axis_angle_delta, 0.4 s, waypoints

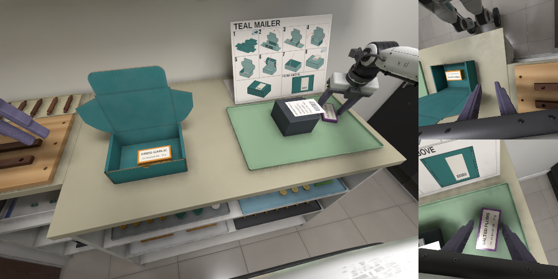R 594 -592 863, 23 -11 -97, -43 -90 0, 74. L 516 332 1013, 0 -34 -94, -1 94 -34, 34. Base. Head -12 50. Camera 145 -16 1345, 63 -13 -77, -21 -98 0

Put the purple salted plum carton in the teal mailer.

right position: -0.1 0.0 0.0; gripper: 4.9
left position: 0.0 0.0 0.0
base: 0.0 0.0 0.0
head: 0.1 -0.1
